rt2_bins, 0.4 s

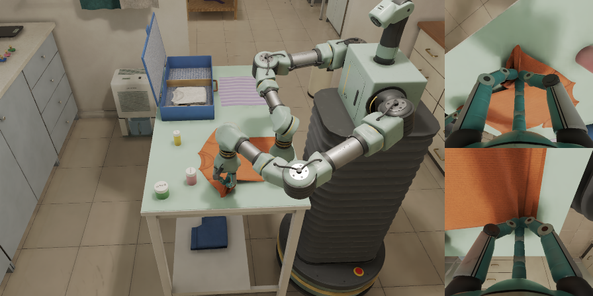R 359 121 870, 0 0 -100, -87 49 0, 0, tips 0 -6 148, 7 3 148, -4 4 148. L 563 169 880, 3 -4 -100, 100 4 2, 1, tips 0 8 144, 10 -5 145, -7 -2 144. Base. Camera 601 1084 1855, -2 -75 -66, -100 3 -1

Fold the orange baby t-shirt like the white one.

0 128 127 132 128 128 128 255 128 123 130 133 131 131 121 132 132 128 128 128 128 128 128 255 128 128 128 128 128 128 128 128 128 128 128 128
